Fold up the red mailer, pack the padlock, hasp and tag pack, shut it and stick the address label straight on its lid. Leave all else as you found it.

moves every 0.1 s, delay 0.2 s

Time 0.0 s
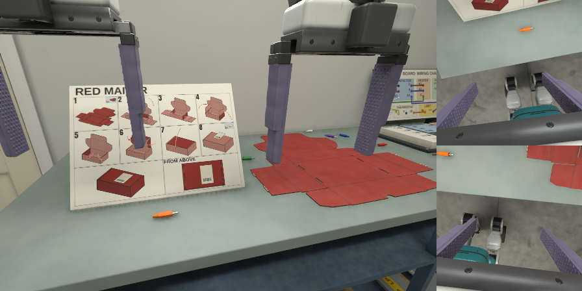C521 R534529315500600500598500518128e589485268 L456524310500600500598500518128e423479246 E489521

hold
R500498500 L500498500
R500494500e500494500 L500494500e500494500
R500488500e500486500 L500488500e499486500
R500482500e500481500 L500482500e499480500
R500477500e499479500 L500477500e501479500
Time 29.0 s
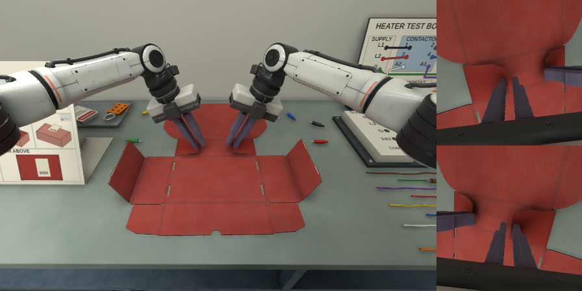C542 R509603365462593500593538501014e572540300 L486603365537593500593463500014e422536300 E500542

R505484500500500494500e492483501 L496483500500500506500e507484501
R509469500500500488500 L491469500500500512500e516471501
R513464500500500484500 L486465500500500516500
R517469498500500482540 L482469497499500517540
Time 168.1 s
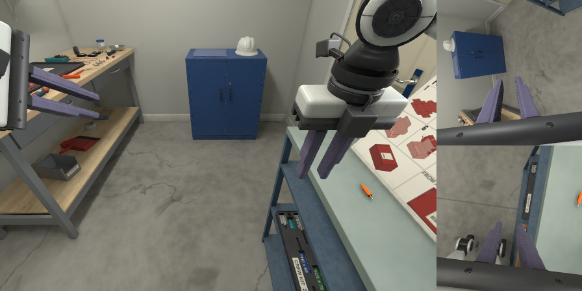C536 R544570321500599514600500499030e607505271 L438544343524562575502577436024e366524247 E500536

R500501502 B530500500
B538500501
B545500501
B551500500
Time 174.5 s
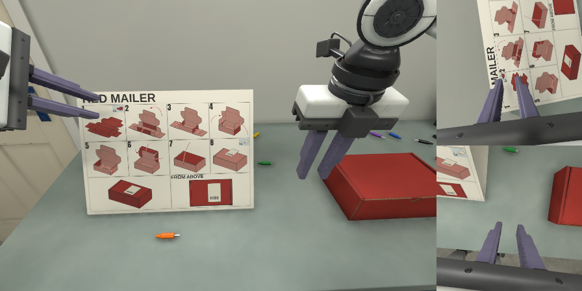C536 R544570321500599514600500499030e607505271 L438544343524562575501577436024e366524247 E500536

L459504509492497503500
L450504511490497503500
L450504511489496504500
L452505511490496504500
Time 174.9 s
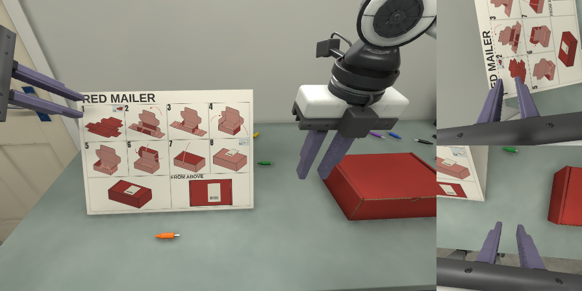C536 R544570321500599514600500499030e607505271 L426545346520569570501571430024e366525247 E500536

L454506513491497503500e503494505
L460509517
L470513522500500500500
L481521528505502498500
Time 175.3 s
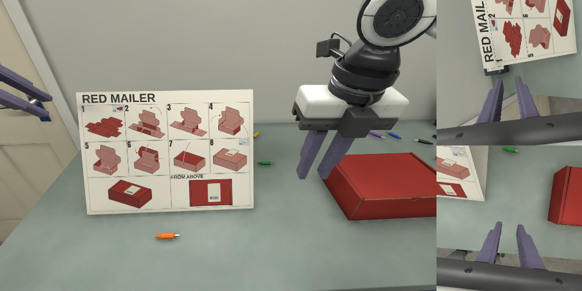C536 R544570321500599514600500499030e607505271 L406547352514579560501560420024e366524248 E500536

L491525534509504496500
L497528537512506494500
L502528538514507492500
L507528535513508491500
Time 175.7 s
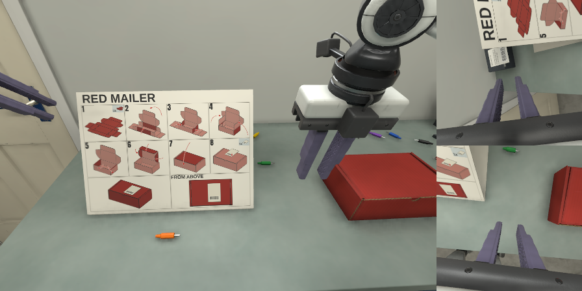C536 R544570321500599514600500499030e607505271 L399557365521573565500566425024e367527251 E500536

L512527531510508491500
L517526528508509490500
L522525525506510490500
L524525523505510489500
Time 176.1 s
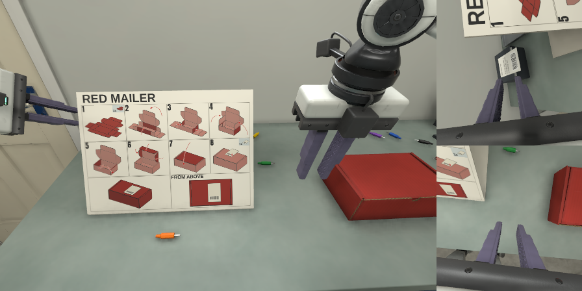C536 R544570321500599514600500499030e607505271 L402570379538558572502577436024e368534255 E500536

L524523520505510490500e516522527
L515514511503506494500
L505503503
hold
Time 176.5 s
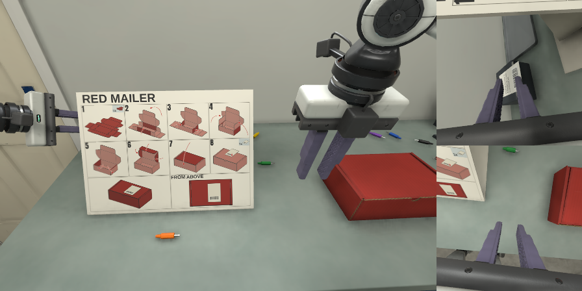C536 R544570321500599514600500499030e607505271 L412580389557546568504581441024e374543267 E500536

L500500500500500500500
hold
L500501500
L500502500502500500500
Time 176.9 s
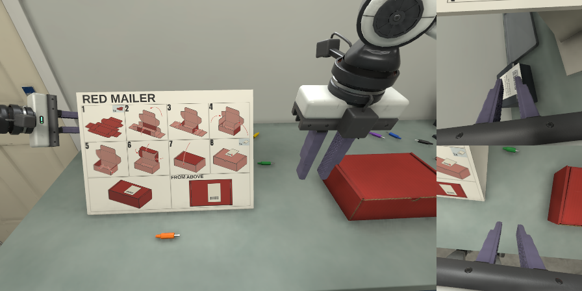C536 R544570321500599514600500499030e607505271 L412580389558546568505581441024e375544268 E500536

L500512500509501501500
L500522499516501502500e495532487
L500525500518500501500e498539486
L500521503516500501500e504538491
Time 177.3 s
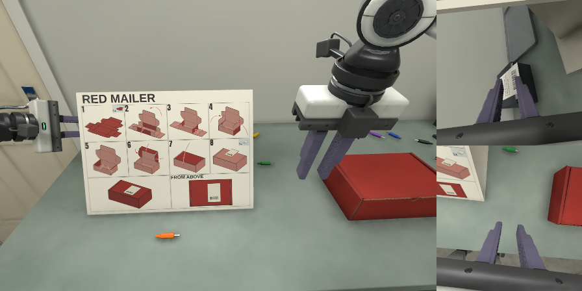C536 R544570321500599514600500499030e607505271 L413584389558540571503586449024e374547267 E500536

L503513508509500501500e509527502
L506507513e513518510
L508503516
L508504515
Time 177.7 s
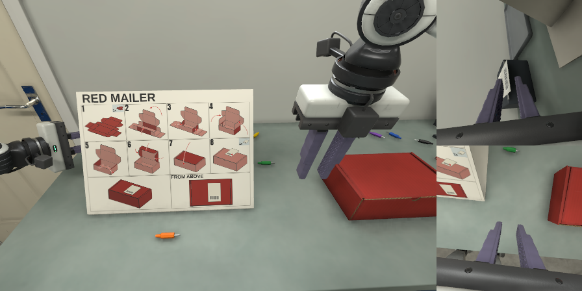C536 R544569321500599514600500499030e607505271 L413591391557527577502594466024e375562264 E500536

L505501509
L501500503500499500476
hold
hold
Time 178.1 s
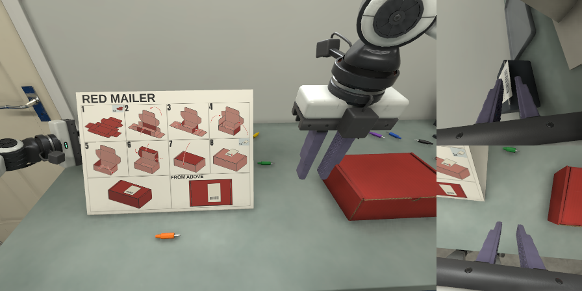C536 R544570321500599514600500499030e607505271 L416593396557527577502594465024e381565269 E500536

hold
hold
hold
L501508499
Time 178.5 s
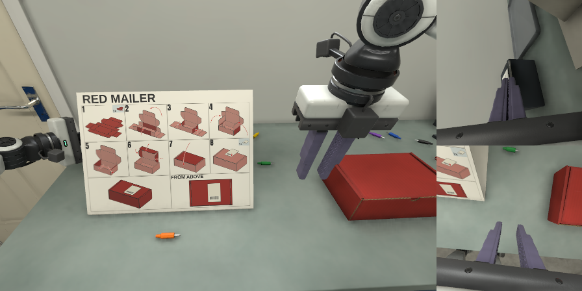C536 R544570321500599514600500499030e607505272 L416590397557526578503594467000e380565270 E500536

L500501499e500502499
L500493499e499500499
L499482498e496493499
L498471498e493485497
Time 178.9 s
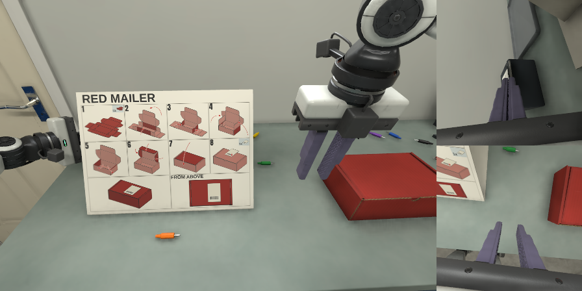C536 R544570321500599514600500499030e607505271 L416590396557526578503594466000e380565269 E500536

L496468497
L497470498
L498482499
hold
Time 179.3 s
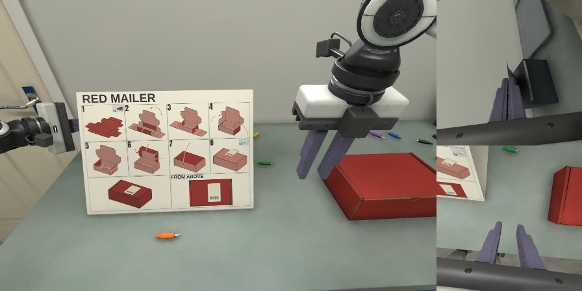C536 R544570321500599514600500499030e607505271 L415578396557527578503594466000e378561268 E500536

L500500501
hold
R501500500 L499496500
R508500499 L494478498501500500500
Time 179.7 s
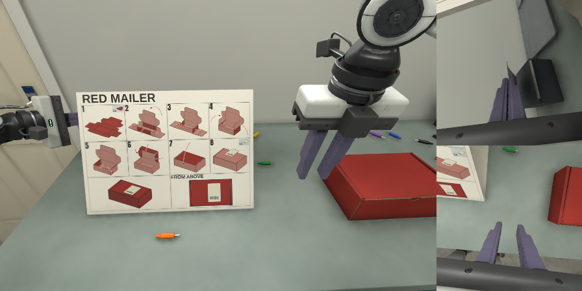C536 R544570321500599514600500499030e607505271 L415575396557527578503594465000e377559268 E500536

R515500498 L490458496
R518500497499500500500 L488449495501499500500
R518500497 L487449496e494475497
R518500498 L487450497501499500500
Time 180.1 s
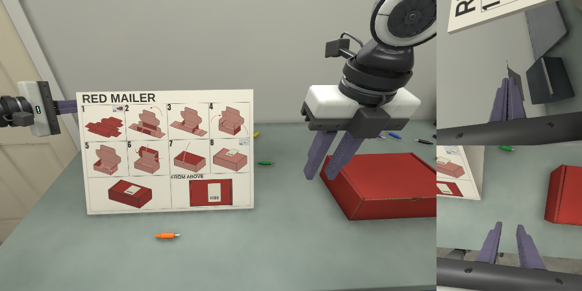C536 R548570320500599514600500499030e610506269 L411562395557526578503594467000e376555268 E500536

R518500498 L487449496
R518500498499500500500 L488450495
R518500498 L490451496501499500500
R518501498 L494455496501498500500
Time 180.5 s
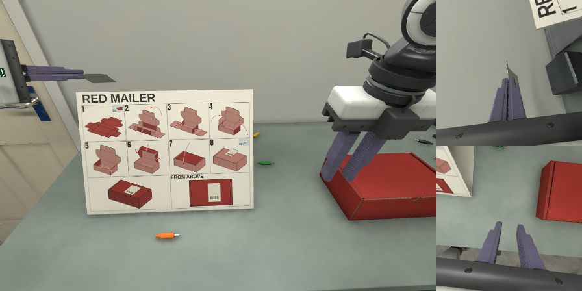C536 R556569319500599513600500499030e615508265 L406540393556525579503595468000e374545267 E500536

R518500497 L500460494
R518500497499500500500e508503489 L509466493500498500500e498484497
R518500498 L517472493500497500500e497486494
R518500498 L524480492500497500500e496491493
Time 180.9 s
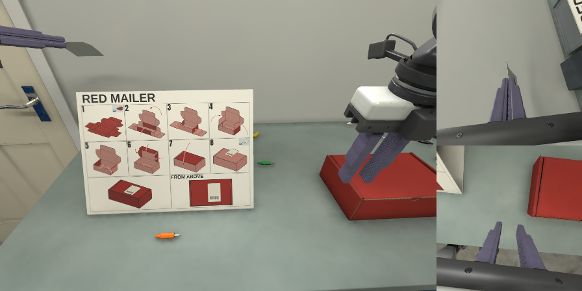C536 R564570318500599512600500499030e620512261 L404521390554525580504595468000e375537269 E500536

R518500498 L532486491500496499500
R518500498499500499500 L540492489499496499500
R518500498 L546496488498496499500
R518500498499500500500 L548498489498496499500
